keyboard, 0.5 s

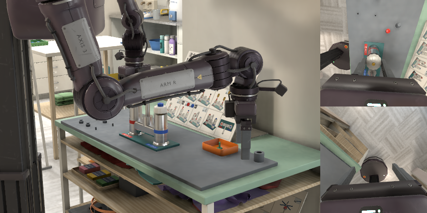R 195 430 1238, 0 100 0, -4 0 -100, 110. L -96 457 1852, 0 100 0, 80 0 59, 44. Base. Camera 608, 0 25 97, 100 2 0

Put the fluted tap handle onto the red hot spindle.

L> f3 z14
